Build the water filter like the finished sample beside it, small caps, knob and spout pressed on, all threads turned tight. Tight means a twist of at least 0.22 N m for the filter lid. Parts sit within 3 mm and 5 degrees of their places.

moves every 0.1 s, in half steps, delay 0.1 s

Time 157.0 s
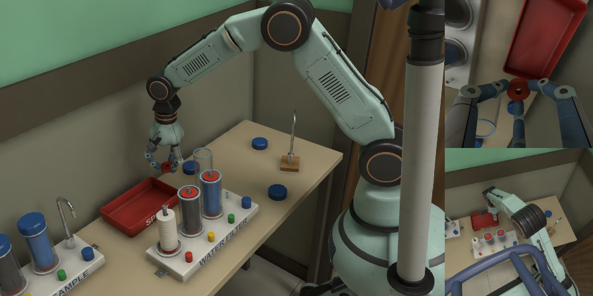C534 R456670488492600502431493572034t500474646i521513646m479512645e533565465

R508452403500472498500i496497498
R508456401499470498500
R508460401498470500500m504499499
R509464399498470500500
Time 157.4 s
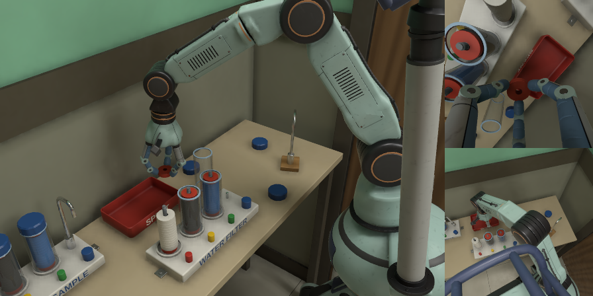C534 R458659467493600501417493556034t500474646i521513645m479512645e540559457

R509468397498470500500
R509472399498470500500
R509484410498474500500
R505496423498478500500
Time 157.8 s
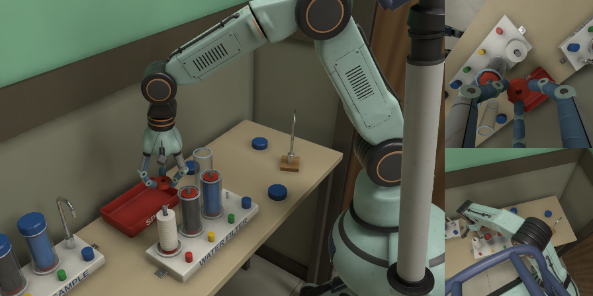C534 R461652445493600499407493535035t500474646i522513645m479513645e545555451

R503514453500486500500
R502530482
R500524498
R500510502498500500500
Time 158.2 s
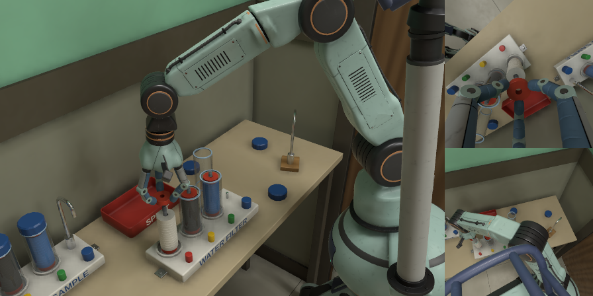C534 R461654434493600499403493525034t500474646i522513645m479513645e544556447

hold
hold
R502502500497500497500
R502504500
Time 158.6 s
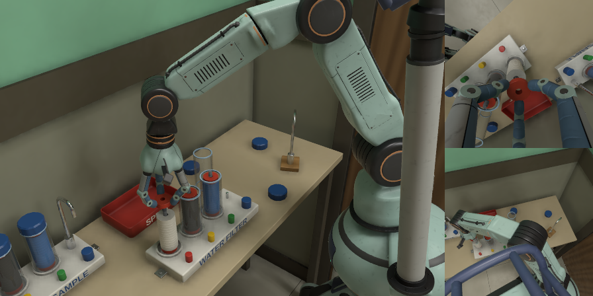C534 R461655434493600498403494525034t500474646i522513645m479513645e543556448

R500508500497500497500
R500510500
R500510500
R500510500
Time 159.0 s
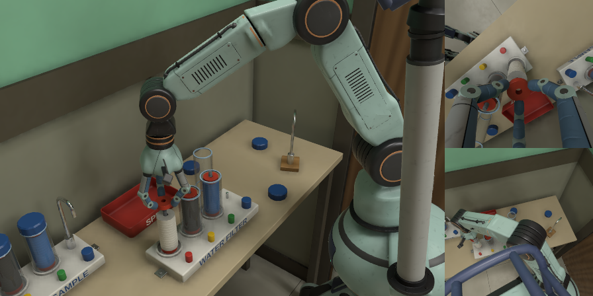C534 R462657434495600495403496525034t500474646i522513645m479513645e542557448

Ri495498498
hold
hold
R500514498
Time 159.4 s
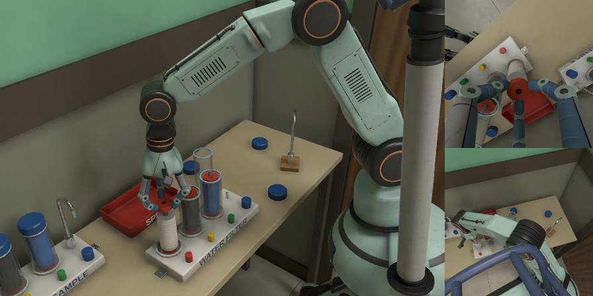C534 R462658434495600495403496525034t500474646i521513645m479513645e542557448

R500528498
R500530500
R500522502
R502512500
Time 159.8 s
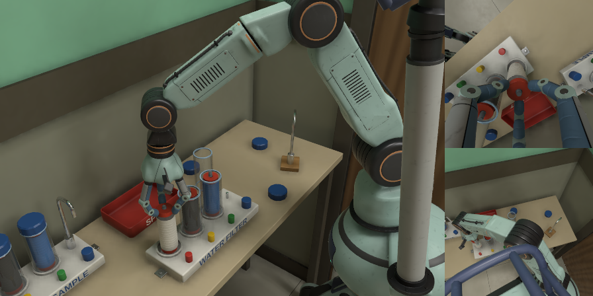C534 R462663434495600496403496525034t500474646i521513645m479513645e540558448

hold
R500500500
hold
Ri496498499m503499500
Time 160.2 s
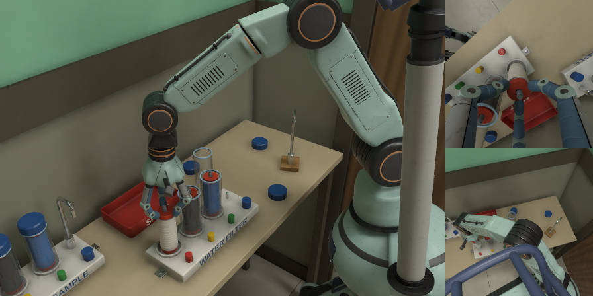C534 R462664434495600496403496525034t500474646i521513645m479513645e539559448

Rt500501500i499499500m501500500
R500500500500502500500t500499500i501501500m499501500
Rt500496500i503502500m497502500
R500500500500500500500t500495500i504503500m495503500
R500496500500498500500t500483500i515509500m485509500
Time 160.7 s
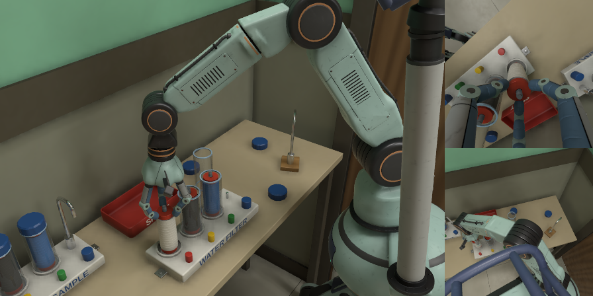C534 R462664434495600496403496526037t500472646i523514646m478514645e539559448

R501490502t500482501i517509501m483509501
R502472509m486508501
R505454524t500493500
R514448555502498499500m496502500
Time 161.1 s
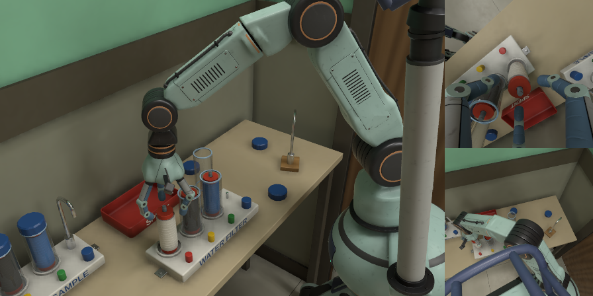C534 R462661435495600496403496525073t500455647i538522646m462522646e541558448

R522456583i502501500
R525470598503498497500
R527482605503496497500
R527494605503496497500
